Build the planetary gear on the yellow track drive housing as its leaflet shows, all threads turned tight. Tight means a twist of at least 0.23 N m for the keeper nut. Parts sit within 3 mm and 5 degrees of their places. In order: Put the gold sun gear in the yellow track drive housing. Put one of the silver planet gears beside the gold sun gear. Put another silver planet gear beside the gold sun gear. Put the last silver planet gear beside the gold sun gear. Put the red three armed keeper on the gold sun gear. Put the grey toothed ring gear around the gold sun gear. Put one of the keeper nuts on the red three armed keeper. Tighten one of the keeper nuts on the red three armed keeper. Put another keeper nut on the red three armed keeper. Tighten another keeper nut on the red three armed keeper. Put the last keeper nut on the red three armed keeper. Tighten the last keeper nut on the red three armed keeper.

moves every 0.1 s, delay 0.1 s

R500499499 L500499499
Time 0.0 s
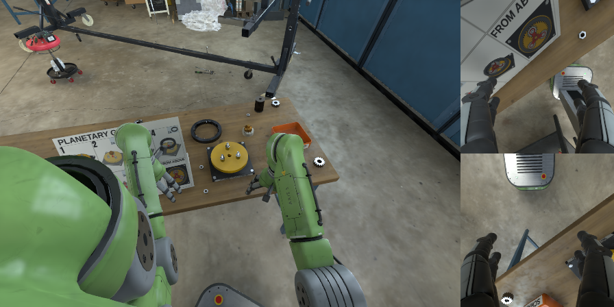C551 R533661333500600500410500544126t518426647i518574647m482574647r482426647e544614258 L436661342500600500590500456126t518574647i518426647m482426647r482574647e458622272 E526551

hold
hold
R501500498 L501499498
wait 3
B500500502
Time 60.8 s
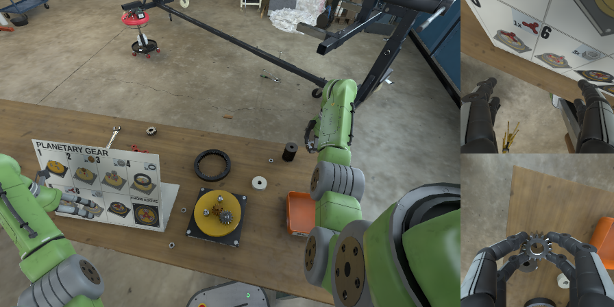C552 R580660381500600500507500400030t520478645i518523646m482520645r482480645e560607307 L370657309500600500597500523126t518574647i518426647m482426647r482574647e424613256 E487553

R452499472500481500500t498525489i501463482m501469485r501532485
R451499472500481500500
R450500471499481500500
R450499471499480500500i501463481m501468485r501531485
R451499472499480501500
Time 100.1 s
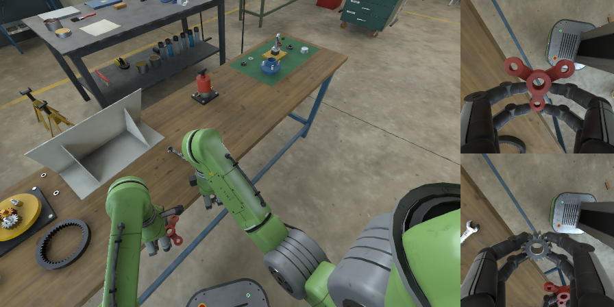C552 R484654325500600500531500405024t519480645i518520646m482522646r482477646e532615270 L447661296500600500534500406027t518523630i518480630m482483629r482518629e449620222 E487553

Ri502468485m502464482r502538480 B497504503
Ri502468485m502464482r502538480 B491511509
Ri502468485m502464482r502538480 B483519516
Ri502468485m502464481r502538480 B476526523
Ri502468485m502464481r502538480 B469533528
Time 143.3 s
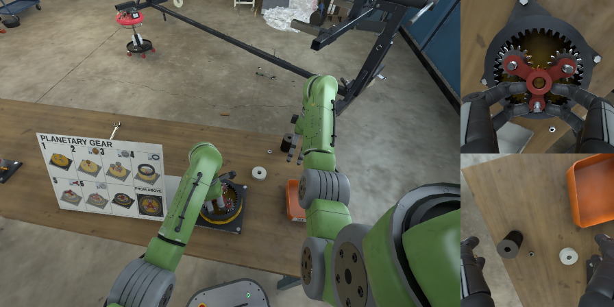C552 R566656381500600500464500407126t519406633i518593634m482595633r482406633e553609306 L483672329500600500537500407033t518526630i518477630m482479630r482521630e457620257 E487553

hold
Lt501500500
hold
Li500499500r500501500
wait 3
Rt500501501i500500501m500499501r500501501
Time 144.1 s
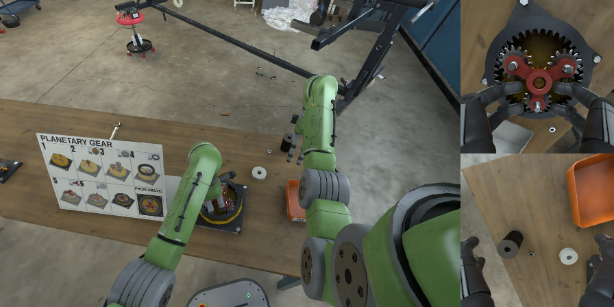C552 R566656381500600500464500407126t519406633i518594634m482594634r482406633e553609306 L483672329500600500537500407042t519529630i518471630m482471630r482529630e457620257 E487553

Rt500506505i500495504m500494504r500506504
Rt500513510i500488509m500487509r500513509
Rt500518512i500483511m500482511r500517511
Rt500515510i500484510m500484510r500516510
Rt500509505r500510506
Ri500495503
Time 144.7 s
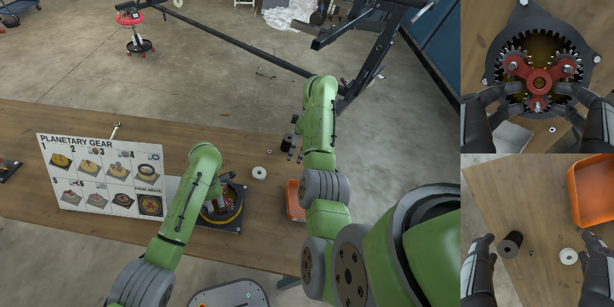C552 R566656381500600500464500407126t519425647i518576646m482576646r482424646e553609306 L483672329500600500537500407042t519529630i518471630m482471630r482529630e457620257 E487553

hold
hold
Rt500505500i500494500m500494500r500506500 L498487498500499500500
Rt500511500i500488500m500489500r500512500 L496474495500497500500t500496500i500503500m500502500r500497500
Rt500511500m500489500r500512500 L487468488500492500500t500494500i500505500m500505500r500495500
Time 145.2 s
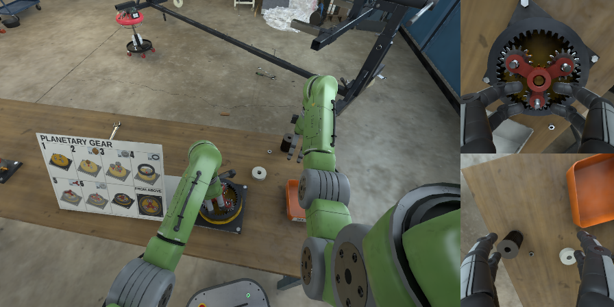C552 R566656381500600500464500407126t519429647i518571647m482571647r482429647e553609306 L482668329500600500538500408042t519529630i518471630m482471630r482529630e457619257 E487553

Rt500509499i500490499m500489499r500511499 L479473480500486500500
Rt500506500i500490500m500489500r500511500 L473483475500482500500i500505500m500504500r500495500
Rt500505500i500489500m500489500r500512500 L471493474500481500500t500498500m500504500
Rt500506500i500489500m500488500r500513500 L471498474499480501500
Rt500507500i500489500m500489499r500512498 L471500474499480501500t500502500m500501500
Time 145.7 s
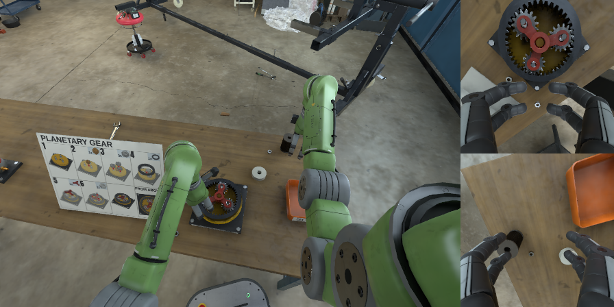C552 R566655381500600500464500407093t519444647i518552647m482551647r482450647e553609307 L470659318501600501565500424029t519523630i518478630m482478630r482522630e452614244 E487553

Rt500507500i500489496m500489495r500512493 L471501473499480500500t500499499i500505498m500504499r500495498
Rt500508500i500489491m500488489r500513487 L471501473499480500500t500499500i500501500m500500501r500499500
Rt500508499i500488486m500487485r500512486 L471502473499480501500i500503499m500503499r500497499
Rt500509495i500489487m500489488r500511490 L472507474499481501500i500498501m500499501r500502501
Rt500509492i500489492m500490494r500510496 L476521478499484501500
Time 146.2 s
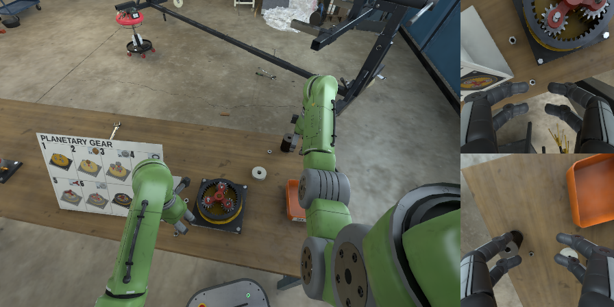C552 R566655381500600500464500407065t519455646i518535636m482533635r482468633e553609307 L456660305500600500586500449026t519522630i518480630m482480630r482520630e449613231 E487553

Rt500510489i500489496m500490498r500509499 L481534483500487500500
Rt500512488i500491499m500495500r500505500 L489538489500492500500
Rt500510492m500495500r500504500 L495535495
Rt500508496 L499524498
Rt500506499 L500515498
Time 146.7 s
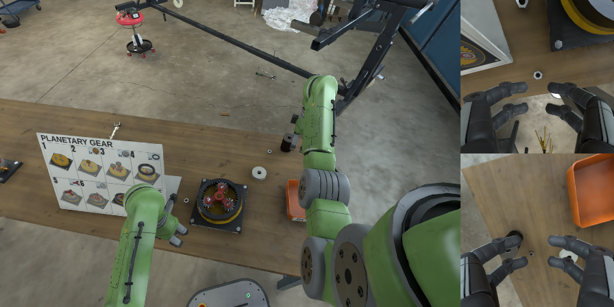C552 R566655381500600500464500407034t519472631i518522631m482523631r482478631e553609307 L450677299501600500593499463027t519522630i518479630m482479631r482521630e449619223 E487553

Rt500505499 L500508499
Rt500505499m500499499r500501499 L500504499
Rt500505498i500496498m500496498r500504498
Rt500502500i500499500m500499500r500500499
Rr500499500
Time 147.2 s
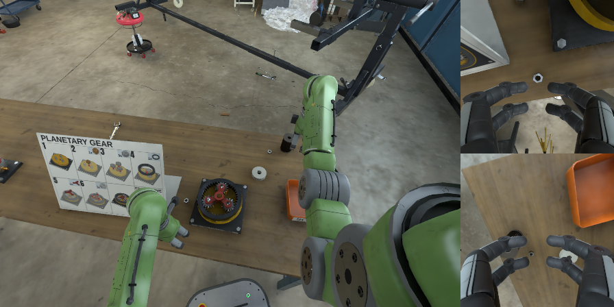C552 R566655381500600500464500407025t519479630i518520630m482520630r482480630e553609307 L450679300500600500593500463027t519522630i518479630m482479631r482521630e449620222 E487553

Ri500502501m500502501r500498501
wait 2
L500509499
L500517499
L500519499
L500516500
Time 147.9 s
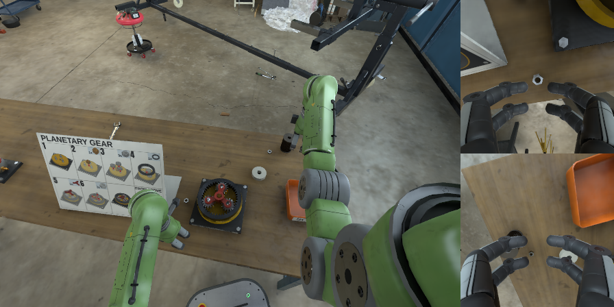C552 R566655381500600500464500407027t519479631i518521631m482522631r482479630e553609307 L450683299500600500593500463027t519522630i518479630m482479631r482521630e449621222 E487553

L500512499
L500508499
L500504499
L500502499
hold
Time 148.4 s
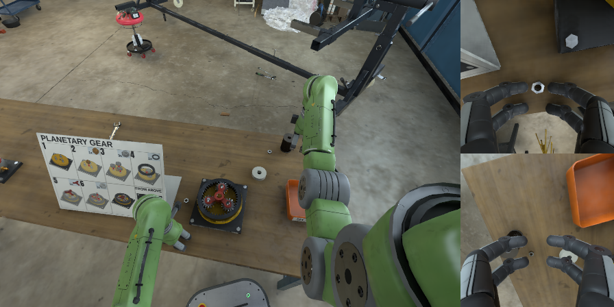C552 R566655381500600500464500407027t519479631i518521631m482522631r482479630e553609307 L450689300500600500593500463027t519522630i518479630m482479630r482521630e449623223 E487553

hold
hold
Lt500494501i500505501m500505501r500495501
Lt500489500i500510500m500510500r500490500
Lt500498499i500503499m500503499r500497499
Lt500497498i500505497m500506497r500495497
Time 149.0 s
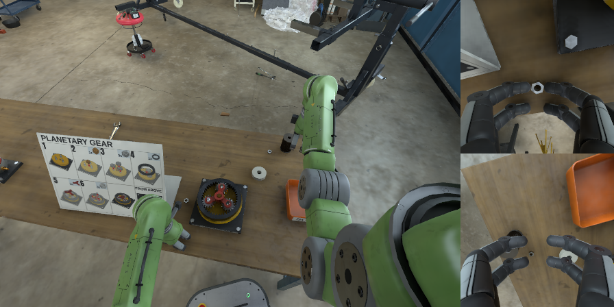C552 R566656381500600500464500407027t519479631i518521631m482522631r482479630e553609307 L450689300500600500593500463015t519515631i518484631m482484630r482516630e449623223 E487553

Lt500498498i500506497m500504497r500496497
hold
Re500499500 L499497498t500497499m500503499r500496499e500507500
L499491498t500496499i500505498m500503499r500497499
L500480499t500495499i500506498m500503500r500497500
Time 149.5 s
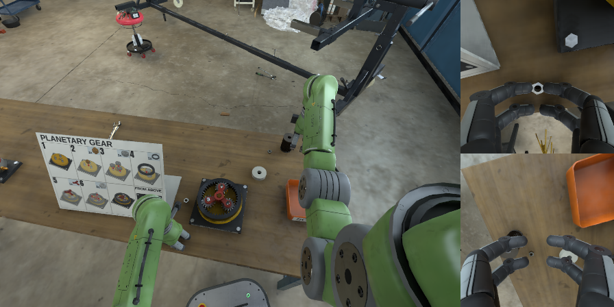C552 R566655381500600500464500407027t519479631i518521631m482522631r482479630e553608307 L450687299500600500593500463014t519515629i518486629m482490627r482510627e449624222 E487553

L500469500
R500499499 L501461500t500495498i500507497m500502500r500498500
L502455502
L505459505500502500500
L510470509499503500500
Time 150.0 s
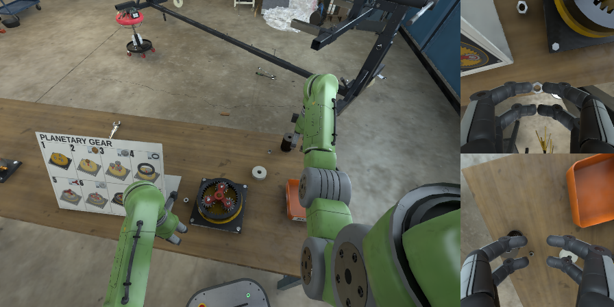C552 R566654381500600500464500407027t519479631i518521631m482522631r482479630e553608307 L451667301500600501592500462013t519514630i518485630m482492627r482508627e448616224 E487553

L512481510499503500500
L509489508500503500500
L505495504
L503498502
hold
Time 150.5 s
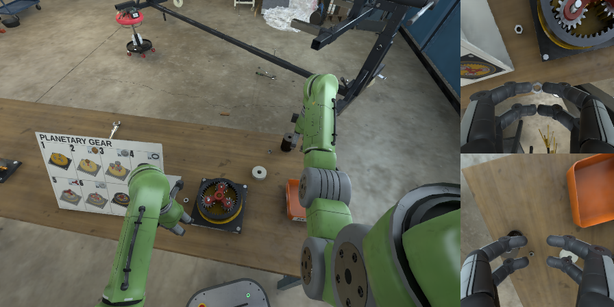C552 R566655381500600500464500407027t519479631i518521631m482522631r482479630e553608306 L455662304500600500591500458013t519514630i518485630m482492627r482508627e448613228 E487553

L500499499
hold
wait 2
L508500506500503500500
L517500514500505500500
L525500522500507500500
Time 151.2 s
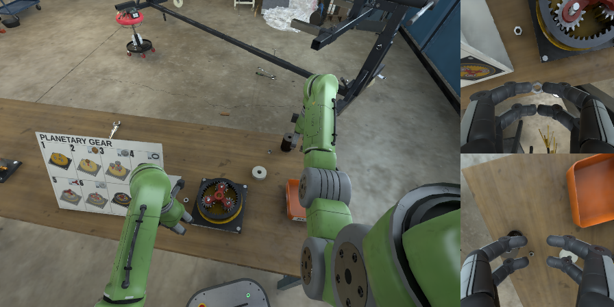C552 R566654381500600500464500407027t519479631i518521631m482522631r482479630e553608307 L458662307500600500590500456013t519514630i518485630m482492627r482508627e449613233 E487553

L530500528500508500500
L533500530500509500500
L532501528501509499500
L526503522501507499500
L518506515501505499500
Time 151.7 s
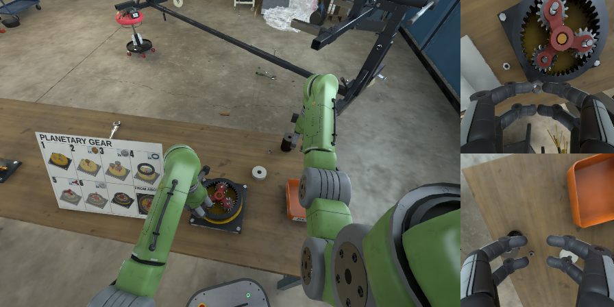C552 R566655381500600500464500407027t519479631i518521631m482522631r482479630e553608306 L473662321500600499582500443013t519514630i518485630m482492627r482508627e454612249 E487553

L509507507
L503506501
L500504499
L499502499
L499501499
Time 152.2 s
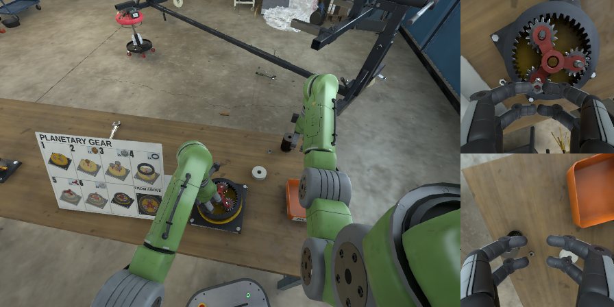C552 R566654381500600500464500407027t519479631i518521631m482522631r482479630e553608306 L477665324500600500581500441013t519514630i518485630m482492627r482508627e455614251 E487553

hold
L500500499500501500500
hold
hold
hold
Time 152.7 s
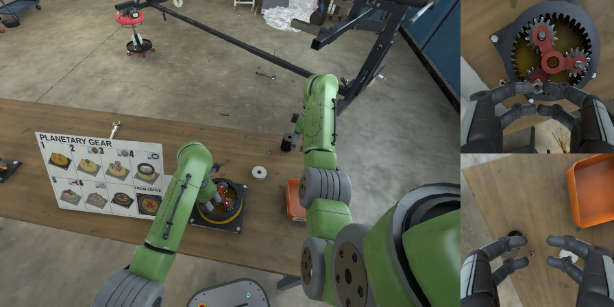C552 R566654381500600500464500407027t519479631i518521631m482522631r482479630e553608306 L477666324500600500580500440013t519514630i518485630m482492627r482508627e455614251 E487553

L499503498
L500506498
L500506499
L500504499
hold
L499501498
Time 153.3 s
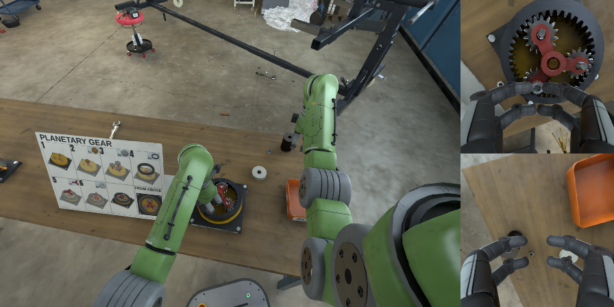C552 R566655381500600500464500407027t519479631i518521631m482522631r482479630e553608306 L477668324500600500580500440013t519514630i518485630m482492627r482508627e455615251 E487553

L499501498
hold
hold
L498500500500508500500
L497500501500516500500
L497500501500520500500
